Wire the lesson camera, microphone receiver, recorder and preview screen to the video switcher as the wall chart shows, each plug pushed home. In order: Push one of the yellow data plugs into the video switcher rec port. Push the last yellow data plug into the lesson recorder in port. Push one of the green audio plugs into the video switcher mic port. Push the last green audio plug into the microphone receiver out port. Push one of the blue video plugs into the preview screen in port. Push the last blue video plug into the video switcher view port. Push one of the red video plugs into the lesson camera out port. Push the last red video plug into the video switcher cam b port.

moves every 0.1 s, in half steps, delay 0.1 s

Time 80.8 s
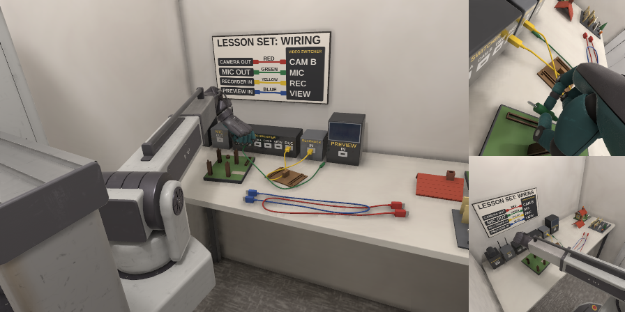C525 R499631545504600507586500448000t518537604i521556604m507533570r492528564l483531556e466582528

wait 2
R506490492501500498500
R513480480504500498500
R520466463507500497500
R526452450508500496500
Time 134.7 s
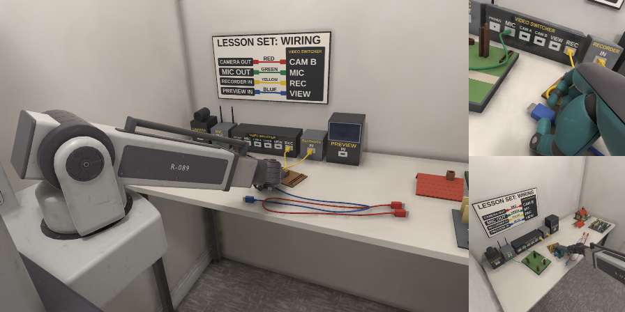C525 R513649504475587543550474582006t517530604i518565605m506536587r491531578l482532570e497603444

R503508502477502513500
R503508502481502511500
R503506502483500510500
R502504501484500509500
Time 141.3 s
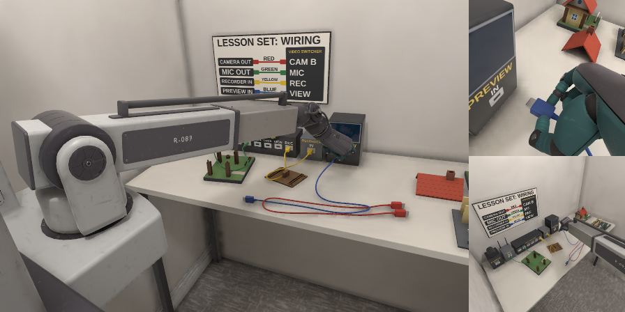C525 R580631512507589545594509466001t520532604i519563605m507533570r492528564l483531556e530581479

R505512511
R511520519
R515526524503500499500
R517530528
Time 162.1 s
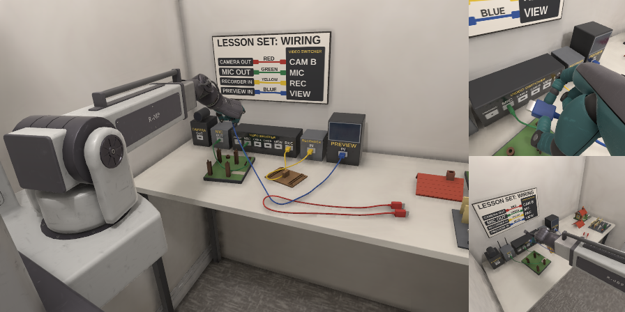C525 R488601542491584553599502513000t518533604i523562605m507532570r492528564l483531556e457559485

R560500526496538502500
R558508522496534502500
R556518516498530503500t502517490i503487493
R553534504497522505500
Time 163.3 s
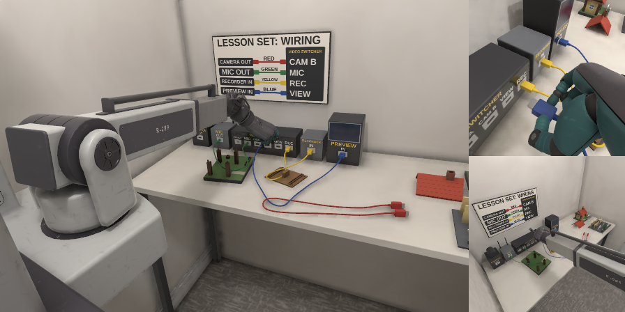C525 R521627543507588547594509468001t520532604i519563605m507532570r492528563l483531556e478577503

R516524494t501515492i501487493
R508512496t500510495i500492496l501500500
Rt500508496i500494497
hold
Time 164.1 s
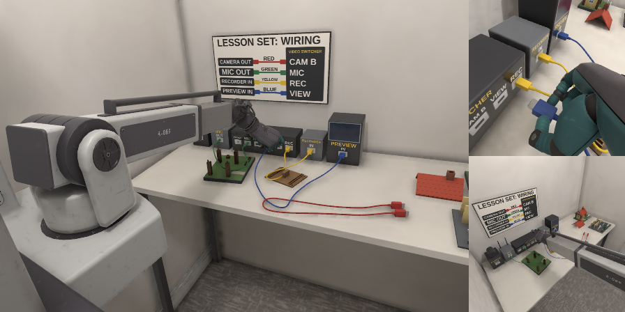C525 R524632543507588546594510467001t520532604i518564605m507532570r492528563l483531556e482582503

R518540531499494502500
R517536528
R512526518500498500500t500509495i501492496
R506512509500498500500t500508496i501493497
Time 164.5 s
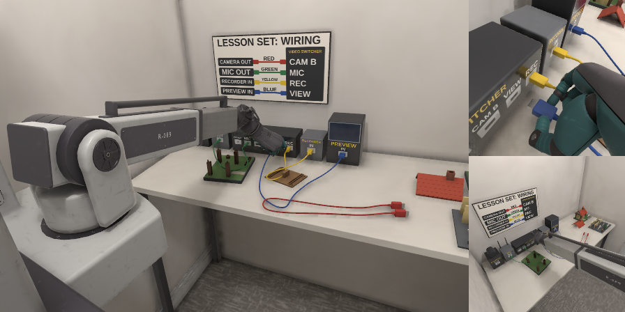C525 R527640549505589546595510470001t520532604i518564605m507532570r492528563l483531556e485588509

hold
hold
hold
R508502513501504498500
R515504524503508499500
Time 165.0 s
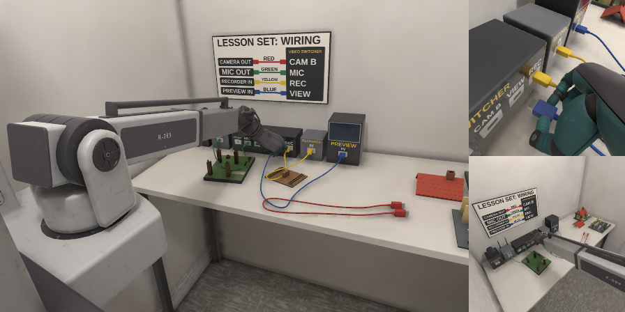C525 R528641549505589546595510471001t519532604i518564605m507532570r492528563l483531556e486590510

R513504523
R509500516500502500500
R507500512
R507500512
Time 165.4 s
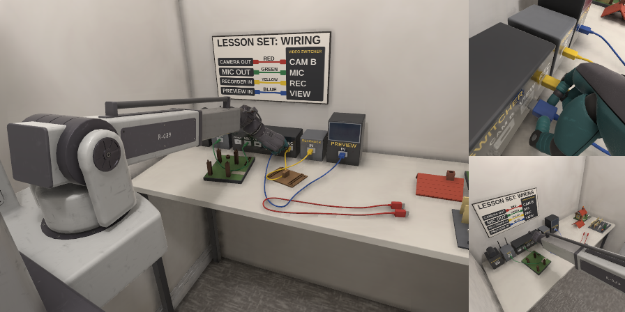C525 R530641554507588546594510467001t519532604i518564605m507532570r492528563l483531556e488591515

R507500507
Rt501509496i502491496
R503502502t501511495i502490495
Rt501512494i502488494
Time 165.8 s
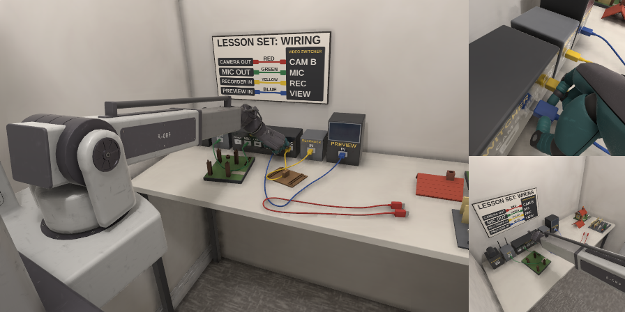C525 R531641555507588546594509467001t518532604i518563605m507532570r492528563l483531556e488591516

R502502504500502500500t502516492i503485492l501500501
R503502507500508500500t503521488i504481488
R503502509501514503500
R503500514499516504500t504522487i502480486
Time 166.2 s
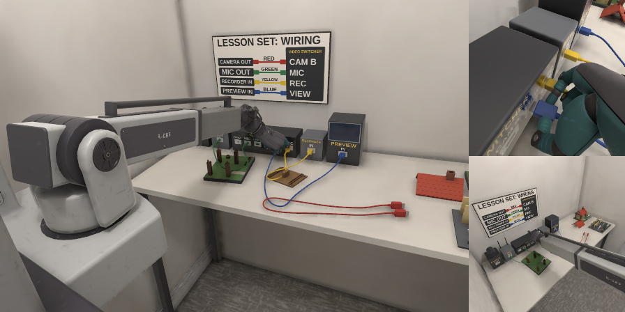C525 R531641555509588546593509464000t517533604i521563605m507532570r492528563l483531556e488591517

R504502515499512504500i503480487
R507504514500510500500
R507504514497508498500
R507504514499506502500
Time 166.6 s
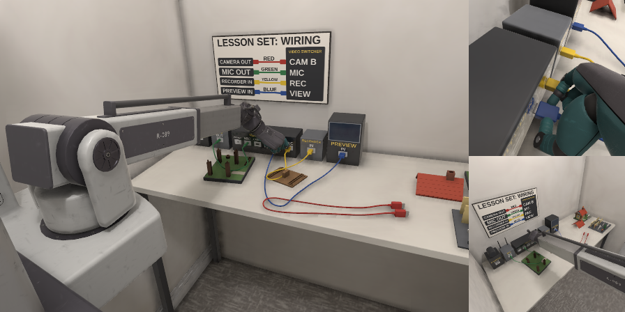C525 R531641556512588545589511455000t514533604i518562604m507532570r492528563l483531556e488591521

R506502516502506504500
R507504514501504503500
R508504510498502499500
Rt505521488i504480487
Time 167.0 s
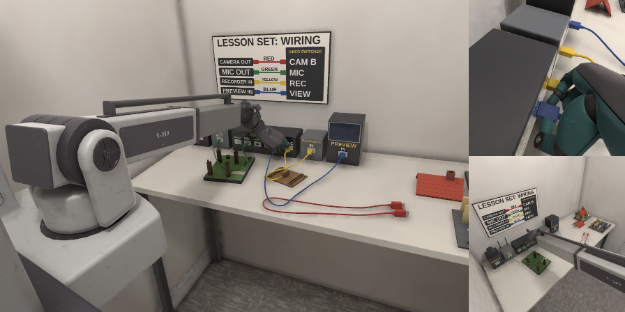C525 R532641557513588545587512452000t514533604i519562604m507532570r492528563l483531556e489590524

hold
hold
R503502502499496502500
R501502496499492502500
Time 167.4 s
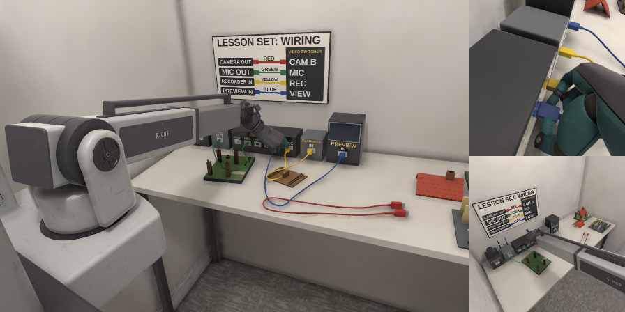C525 R532641557514588545587511451000t514533604i519562604m507532570r492528563l483531556e488591524

R501500496
R501500496
Rt503520488i503482489
Rt503517490i503485491
Rt503519489i503483490
Rt503521487i504482488
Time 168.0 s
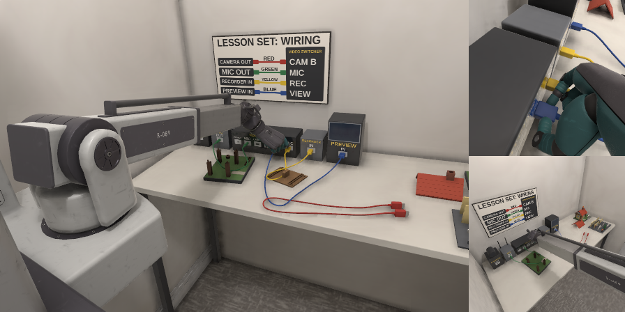C525 R531641557512589545588511454000t516532605i518562604m507532570r492528563l483531556e488590522

Rt502517490i503485491
R502500501t501506497i501495497r500500499l500500501
R503500502t500499500i499500500r500500501l499500500
Ri498501500r499500500l501500500
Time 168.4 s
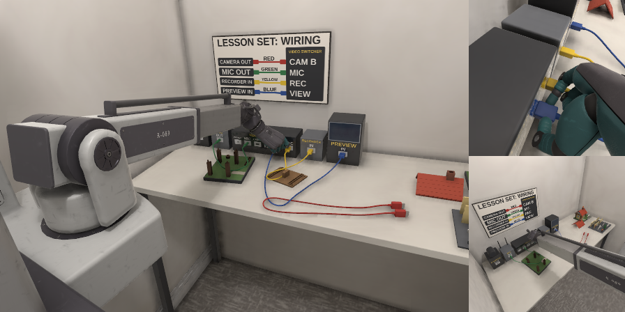C525 R531641557512589544588511454000t516532604i520562604m507532570r492528563l483531556e488590522

Rt500499500r500500499l501500500
R501494498t500499500i499501500r500500499
R498482492t500497500i499502500
R493464481498500499500t500494499i499505500m500500504r500500503l500500502
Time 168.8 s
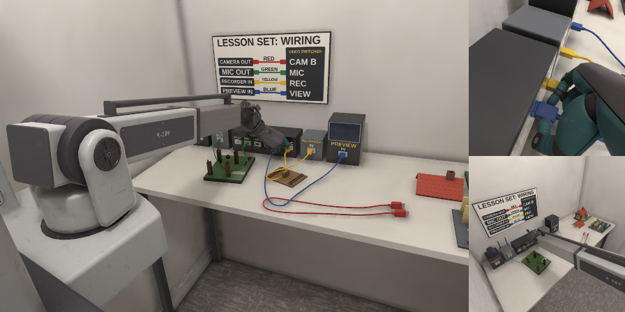C525 R531641557512589545588511454003t516531605i518565605m507532570r493528564l483531556e488590522

R486452467497498498500t501495499m500502509r499501506l500500508
R482448452498498496500t501498499m500502509l500500507
R479448445496498495500t501500500m500503509r499502509l500501509
R483460454m500501503l500501505
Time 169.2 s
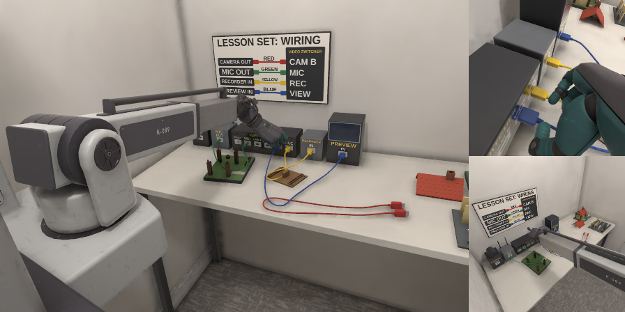C525 R529631550513589544589509455011t517525604i517569605m507533577r492529569l483531561e485582515

R490474469497500498500m500501503r500502506l500501505
R497486483m500501503r500501503
R501496496498500499500r500501502l500501502
Rm500501503l500501503
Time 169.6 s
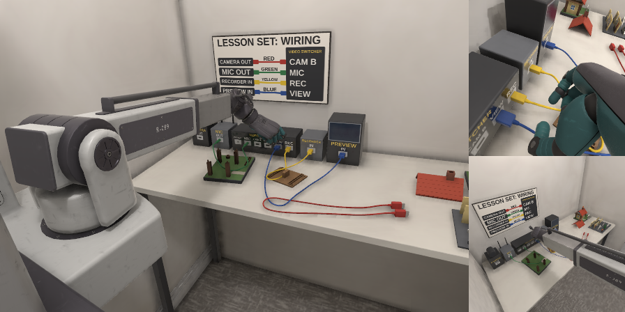C525 R526625542515590542589506455012t517526604i517570605m507535581r492531576l482532567e481576509

Rm500501503
hold
R501500496m500501502 B502501500
R500500490l500500501 B504502500
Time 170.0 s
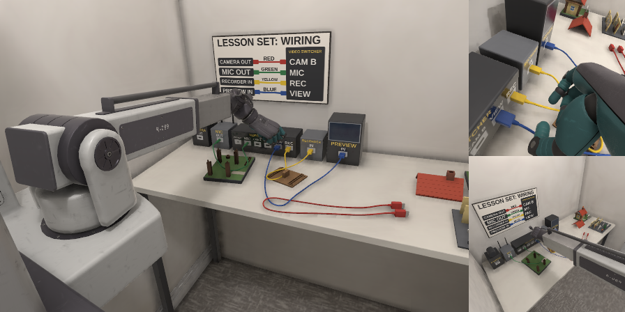C525 R526625542515590541589505455012t517526604i517570605m507536586r492532578l482532570e481576509

R498502484 B507503500
R497502479 B510504500
R500502476 B512505500
R498500474 B512506500
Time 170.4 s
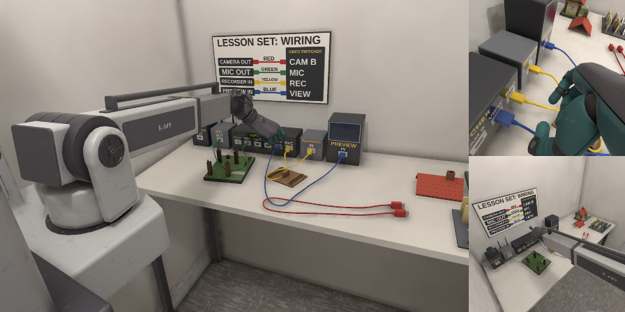C525 R526625542515590541589505455013t517526604i517570605m507537586r492532578l482532570e481576509

R498500474 B512506500
R497500476 B511505500
R497500479 B510504500
R500498483 B508504500
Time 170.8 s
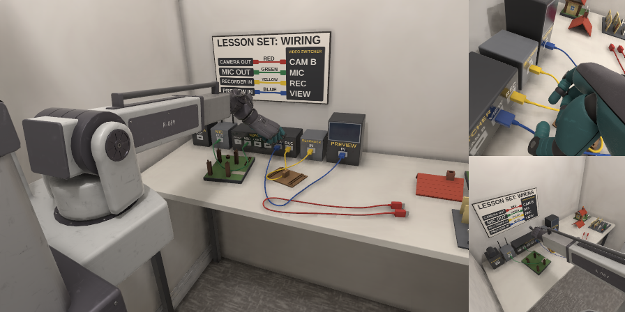C525 R526625542515590541589505455013t517526604i517570605m507537586r492532578l482532570e481576509

R500500490 B505503500
hold
hold
R504498498t500499500i500501501
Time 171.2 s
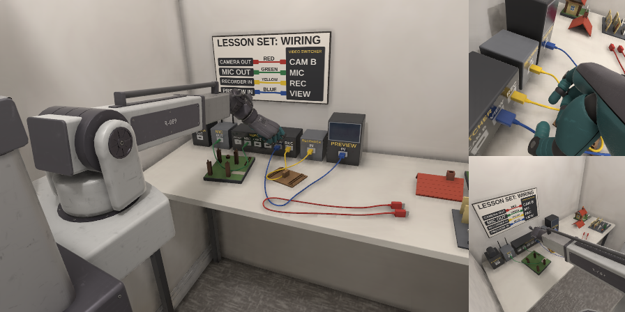C525 R526625543515590541589505455013t517526604i517570605m507537586r492532578l482532570e480576509

R512498489500504500500t500496500i500504500
R523498477502508501500t499493502i499507500
R538496458501516503500t498490503i498510502
R554492442501522503500t498489507i498510507
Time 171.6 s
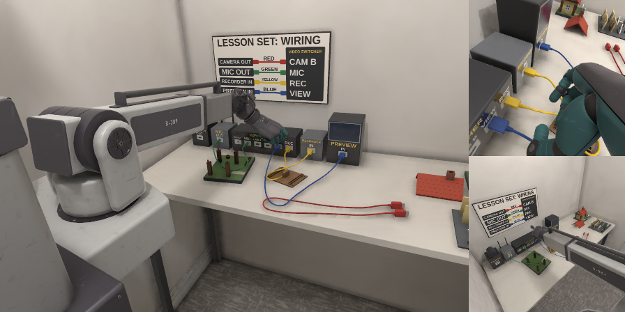C525 R529625539517590541587506451020t517521605i517575605m507537586r492532578l482532570e482576508

R564490430502526504500t499488511i499511512
R573490421502528504500t499490512i499509513
R576490419501530503500t501494509i500505509
R576490419499532504500t500498504i500503504
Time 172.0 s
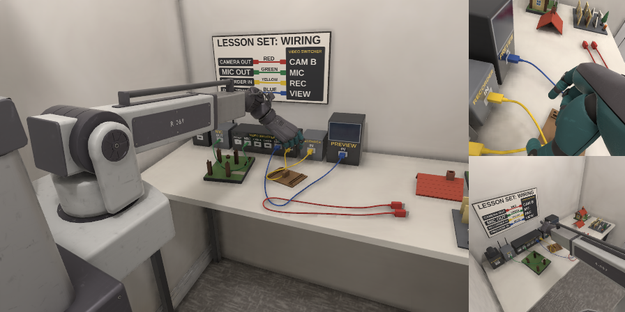C525 R543622523522590539576510435041t515507618i515588619m507537586r492532578l482532570e493573500

R574490419502532504500t500499502
R574492419502530504500
R575494421502530504500
R576500423503532502500
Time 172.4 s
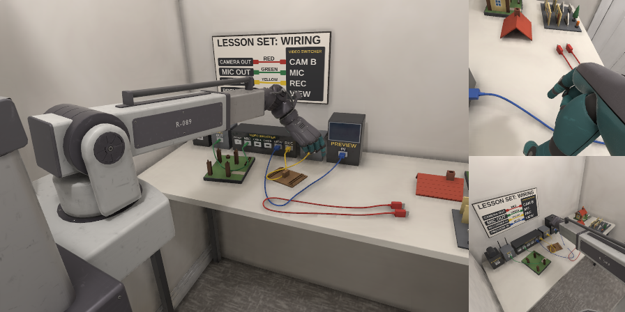C525 R559620505527590535559513420043t515506621i515590621m507537586r492532578l482532570e508571491

R574508427503534502500
R573516431504534505500
R575524432506534506500
R574528434507534504500
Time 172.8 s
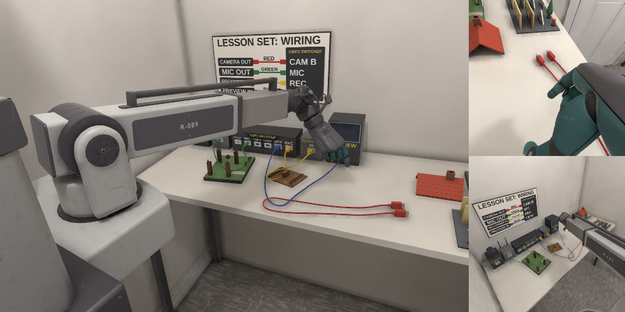C525 R576623489532590531536518409043t515505621i515590621m507537586r492532578l482532570e525571483

R574528434506534502500
R574528434506536502500
R574528434508536503500
R571528434508534503500
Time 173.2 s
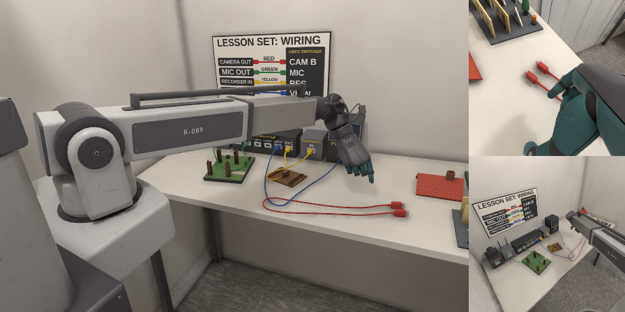C525 R592629474537589527511525404043t515505621i515590621m507537586r492532578l482532570e543575475

R565526440509530501500
R559522448507528500500
R543516461504520501500
R527510475502512501500
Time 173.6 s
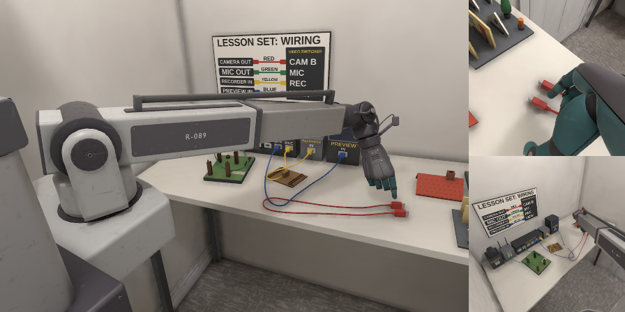C525 R606634461542588523489530405043t515505621i515590621m507537586r492532578l482532570e561579466

R512504489500506500500
hold
hold
hold
hold
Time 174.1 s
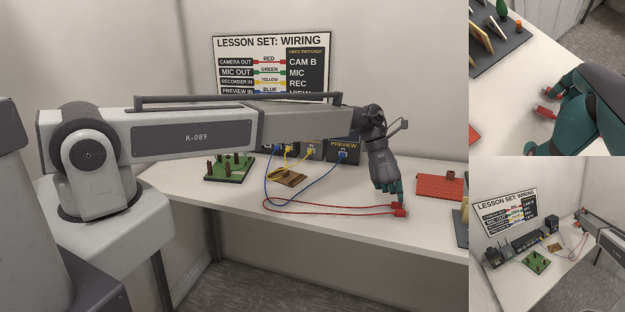C525 R608635459542588522486531406043t515505621i515590621m507537586r492532578l482532570e565580464

hold
R501500503
hold
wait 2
R495516504
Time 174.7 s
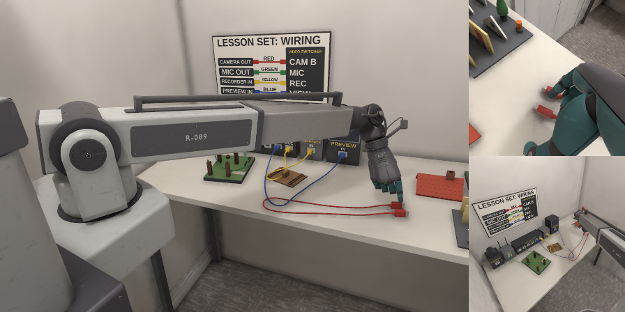C525 R608635459542588522486531406043t515505621i515590621m507537586r492532578l482532570e565580464

R491532506
R495538504
R498536499
R497522483
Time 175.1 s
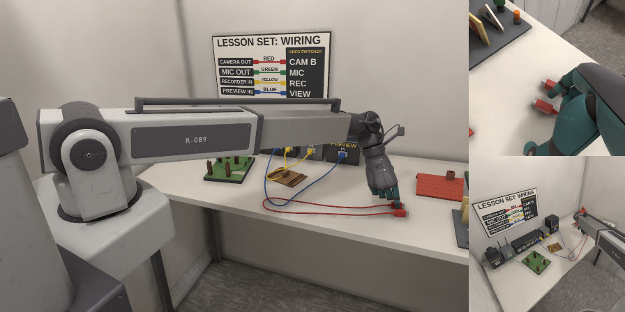C525 R607642460543588522486531406043t515505621i515590621m507537586r492532578l482532570e564585465

R494508467
R492502461
R494500467
R491500470
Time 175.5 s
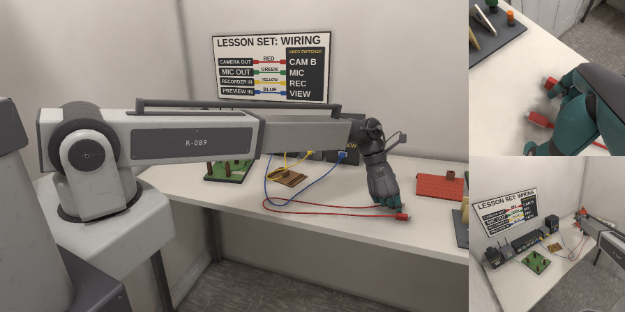C525 R606644453542588522486531406043t515505621i515590621m507537586r492532578l482532570e563587460

R490500469
R488500468
R489498473
R495488487
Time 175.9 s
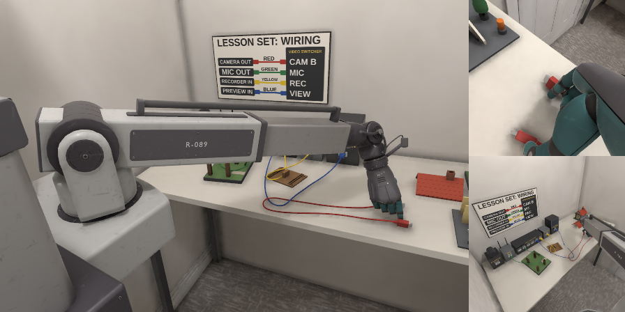C525 R604644446543588522486531406043t515505621i515590621m507537586r492532578l482532570e560587453

R501478498t500501499i500498498
R503476502498502499500t500505492i500495492
R502482501494502498500t500508487i500492487
R504488498486500500500t501511487i501490486
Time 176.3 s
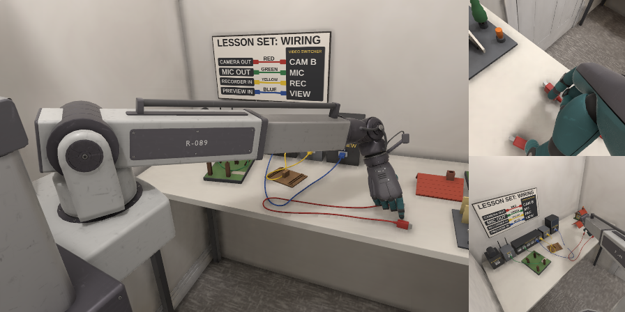C525 R603639445543588521485530406038t515509617i515586617m507537586r492532578l482532570e560584452

R507494497476500500500t501510491i502490491
R508504496468500500500t502510495i502490496
R509512494464498500500t501510497i501490499
R509516494462498499500i501495500
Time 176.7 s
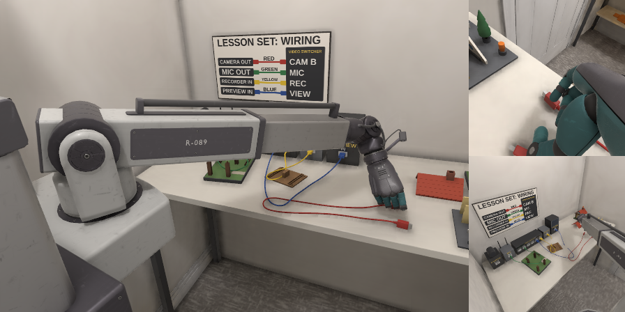C525 R605639443543590504486512402019t517522605i517574606m507537586r492532578l482532570e561586458

R508516496465500498500t501503499i501495499
R508512496474500499500t500501500i500497500
R505508496481500499500t500501500
R501504498t500502500
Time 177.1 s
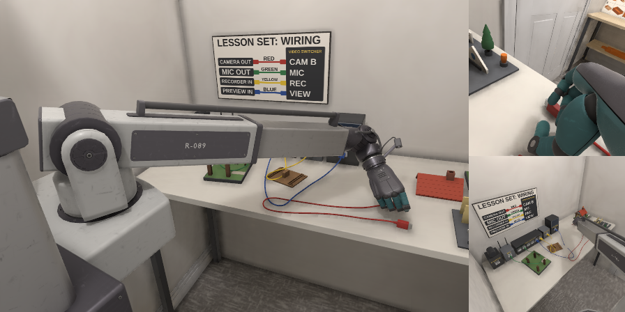C525 R606642441543589485486489401011t517527604i518567605m507537586r492532578l482532570e563595465

Rt500501499i500497499
Rt500505498i501493497m500498497r500499496l501500498
Rt500500501i500499499m499500500r500499500l500500501
R501502503499500502500t500500501i500502501
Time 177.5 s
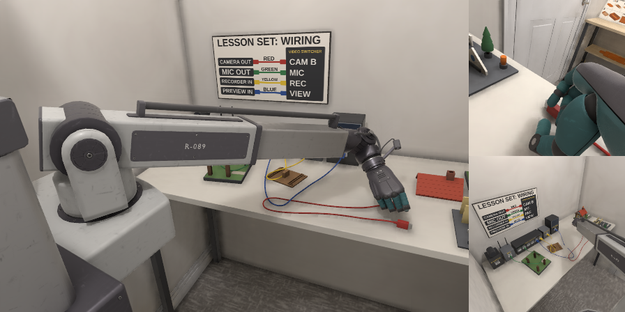C525 R606642441544588482486487402004t517530603i518563604m507536585r492531577l482532569e563597466

R500518500496502502500m500501502r500500501
R500534500494504501500m500500501
R500536500492504502500
R500530500492502502500
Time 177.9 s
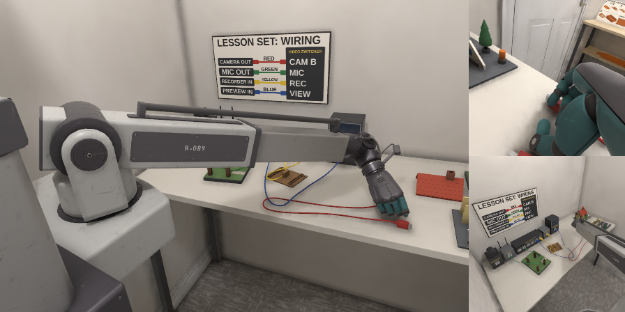C525 R606647441542588479485484403007t517529604i518566605m506536587r492531578l482532571e564601468

R498518496496500499500
R494506494
R492498487489500502500
R490494483481500504500
